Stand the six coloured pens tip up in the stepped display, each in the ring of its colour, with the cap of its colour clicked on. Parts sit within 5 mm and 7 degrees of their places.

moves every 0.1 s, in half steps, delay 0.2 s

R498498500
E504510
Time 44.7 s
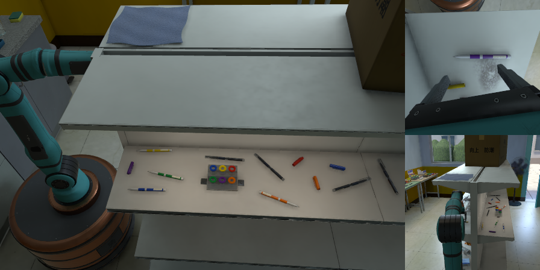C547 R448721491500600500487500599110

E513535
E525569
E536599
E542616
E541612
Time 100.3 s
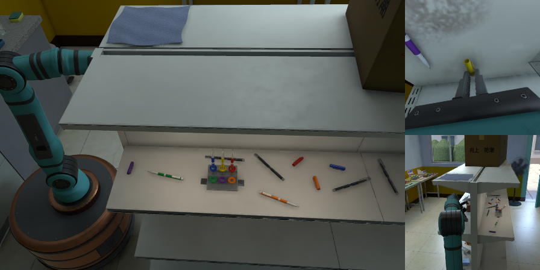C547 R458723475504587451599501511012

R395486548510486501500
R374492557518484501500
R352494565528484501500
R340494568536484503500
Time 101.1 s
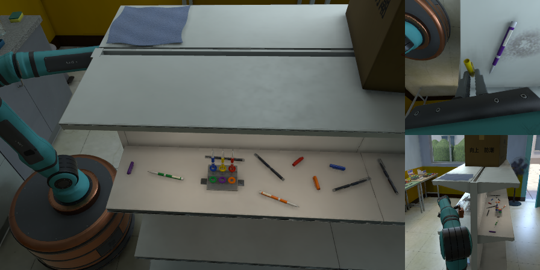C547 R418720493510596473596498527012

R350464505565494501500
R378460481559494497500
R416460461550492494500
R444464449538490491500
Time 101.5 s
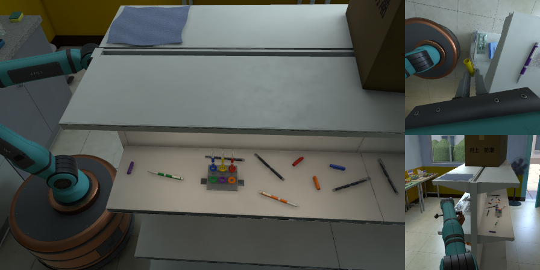C547 R393716495510599508595488529012

R468468442529488488500
R480472437522488484500
R490474434516486482500
R496474431513486479500
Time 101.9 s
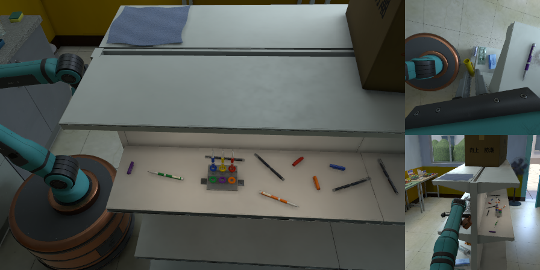C547 R386710487515595528592477531012

R500474428511484476500
R505476425508484473500
R508474421506484470500
R511474420503482467500
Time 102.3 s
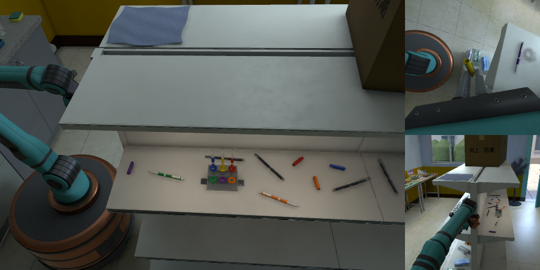C547 R385706476524590537585463536012

R512474415503480464500
R516474414500478460500
R517472411499478456500
R516470412496478453500
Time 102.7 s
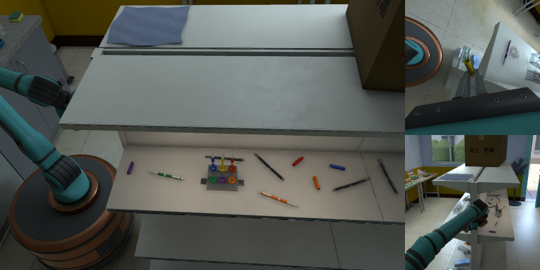C547 R387702463536583542572447544012

R514474423495482458500
R511480440496486466500
R506488463497492479500
hold
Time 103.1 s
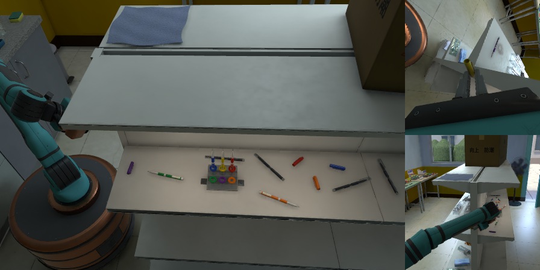C547 R390698451550574545553433552012

hold
hold
hold
hold
B499495501
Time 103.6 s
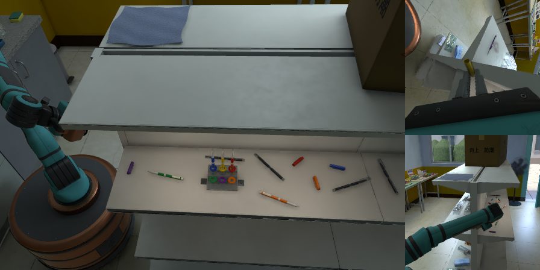C547 R390697448553572545549431553012

B498486504
B497474508
B497463511
B496453513
B495445515
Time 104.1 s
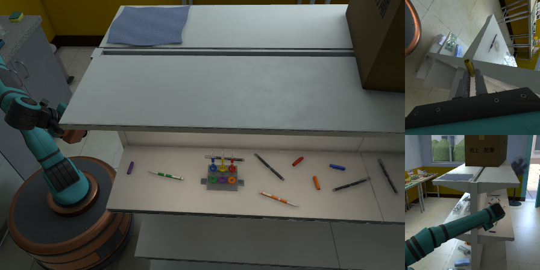C547 R390697443552572546548431554012

B494438517
B494433518
B493429519
B493427520
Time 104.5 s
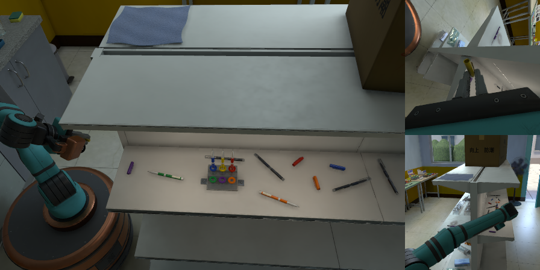C547 R393697424550572548546431556012

B493427521
B494429520
B494433519
B494438517
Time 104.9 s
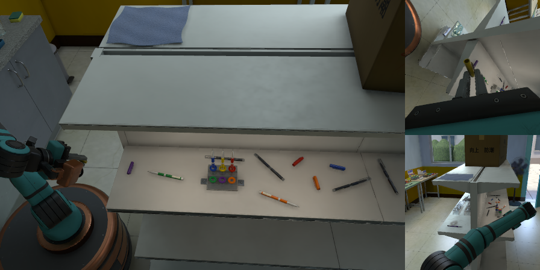C547 R396697400547572551543431558012

B495445515
B496453513
B496463511
B497473508
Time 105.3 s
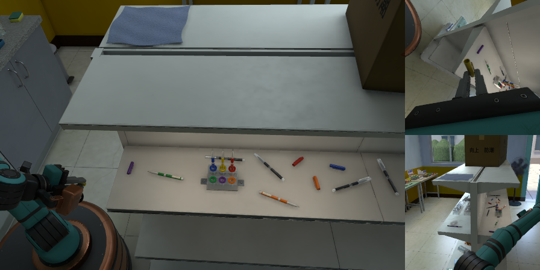C547 R401697380545572553540431560012

B498484504
hold
hold
hold
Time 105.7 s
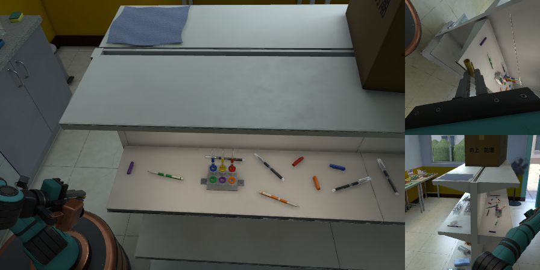C547 R403698372544572554539431561012

hold
hold
R510496501502494496500
R523490507505486492500
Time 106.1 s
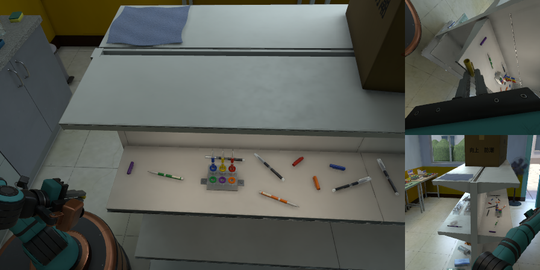C547 R403697373544572554539431561012

R551482518508472483500
R578474526513458471500
R609464535520446460500
R631458543524438449500
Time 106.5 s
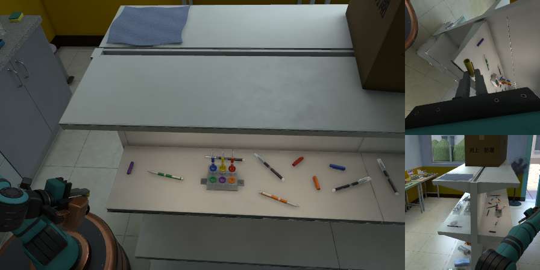C547 R409695375542567561526427563012

R646452548529438440500
R653450551533440434500
R654448553534446430500
R656448552537452428500
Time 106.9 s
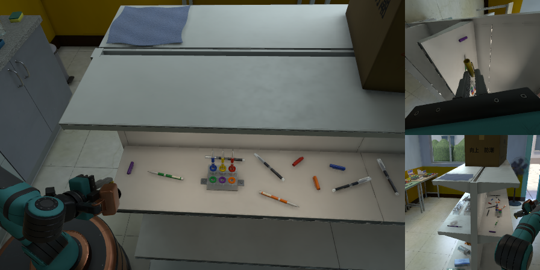C547 R430689382534547581483418554012

R657448551537458424500
R657448551540466423500
R657450551539474421500
R656450551543480420500
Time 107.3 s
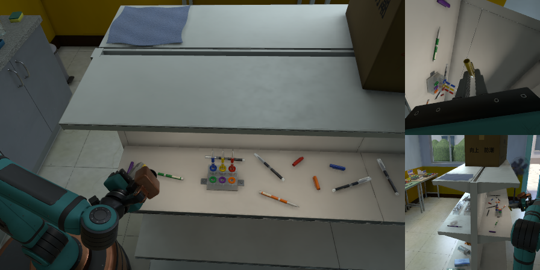C547 R455681390524519595441425530012

R657454549544488419500
R658456548546496419500
R657462548548504419500
R652470546546510423500
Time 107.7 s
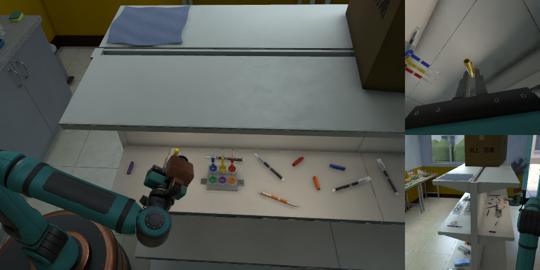C547 R480674398517488598412453509012

R634484542543514433500
R610498533537516444500
R578512523528514460500
R549518514518512475500
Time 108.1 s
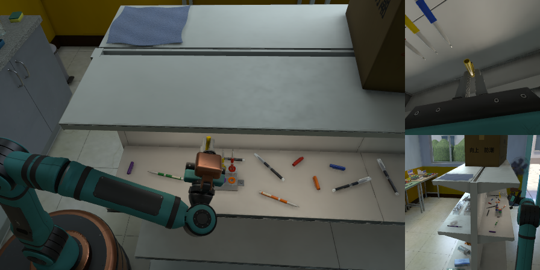C547 R503671405512461591401488508012

R525516508511506487500
hold
hold
hold
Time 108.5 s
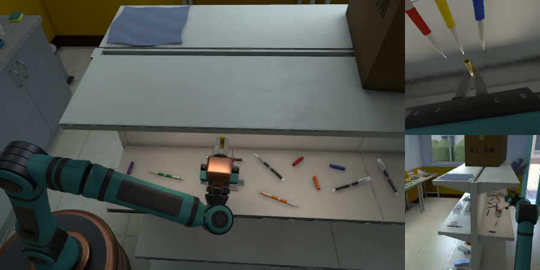C547 R509674406511452587401498512012

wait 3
R496496502
hold
hold
R495504505500500498500
R493512507
R493522507500502498500
